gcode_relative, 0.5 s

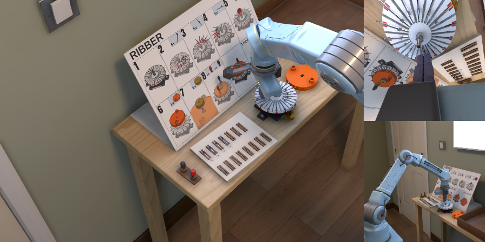R 615 28 828, -1 0 -100, -87 49 0, 0. Camera 4 796 1887, 51 -40 -77, -69 -72 -8

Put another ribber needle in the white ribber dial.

G91 G1 X0.1 Y1.2 Z-5.3 A0.0 B0.0 C0.0 S0.0
